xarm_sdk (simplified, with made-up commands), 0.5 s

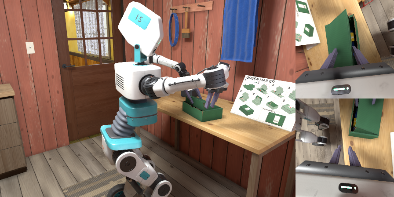R 438 -193 910, -1 35 -94, 100 0 -1, 30. L 505 47 873, 33 -34 -88, -94 -1 -35, 64. Base. Camera -404 -1256 1357, 36 89 -29, 92 -38 -1
right.set_servo_cartesian([437.8, -192.9, 910.5, -179.6, -20.4, 89.8])
right.set_gripper_position(200)
left.set_servo_cartesian([505.0, 47.3, 872.9, -158.3, -18.8, -96.9])
left.set_gripper_position(422)
base.move(0.0, 0.0, 0.0)

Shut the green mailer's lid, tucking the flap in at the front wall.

right.set_servo_cartesian([438.1, -192.7, 910.0, -179.8, -20.1, 89.8])
left.set_servo_cartesian([487.9, 48.8, 873.0, -173.7, -19.6, -92.2])
left.set_gripper_position(688)
